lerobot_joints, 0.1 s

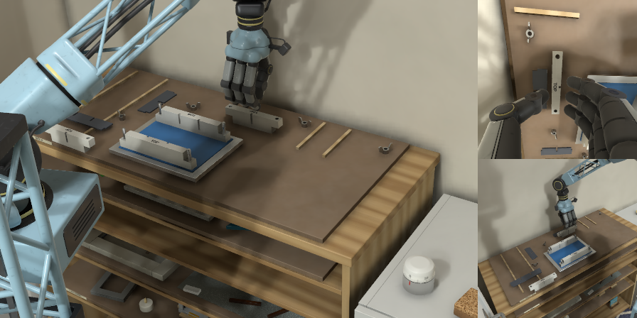R joints 46 60 46 83 -45 61 -149, 782 -232 99, -6 3 -100, -94 34 6, 29, tips 0 -27 176, 30 25 178, 0 25 178, -30 25 178. Torso joints 631. Camera -851 -687 1010, 80 25 -54, 25 -97 -6
{"j1.pos": 45.5, "j2.pos": 59.6, "j3.pos": 46.3, "j4.pos": 83.4, "j5.pos": -45.0, "j6.pos": 60.5, "j7.pos": -149.0, "grip.pos": 19, "thumb_x.pos": 0.0, "thumb_y.pos": -27.3, "thumb_z.pos": 175.9, "index_x.pos": 30.3, "index_y.pos": 24.7, "index_z.pos": 177.9, "middle_x.pos": 0.0, "middle_y.pos": 24.9, "middle_z.pos": 178.0, "ring_x.pos": -30.3, "ring_y.pos": 24.9, "ring_z.pos": 178.1, "t1.pos": 630.6}

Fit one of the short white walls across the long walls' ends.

{"j1.pos": 45.4, "j2.pos": 59.5, "j3.pos": 46.1, "j4.pos": 83.6, "j5.pos": -45.3, "j6.pos": 60.1, "j7.pos": -148.7, "grip.pos": 19, "thumb_x.pos": 0.0, "thumb_y.pos": -28.2, "thumb_z.pos": 175.8, "index_x.pos": 30.3, "index_y.pos": 24.8, "index_z.pos": 177.9, "middle_x.pos": 0.0, "middle_y.pos": 24.9, "middle_z.pos": 177.9, "ring_x.pos": -30.3, "ring_y.pos": 25.0, "ring_z.pos": 178.0, "t1.pos": 630.7}
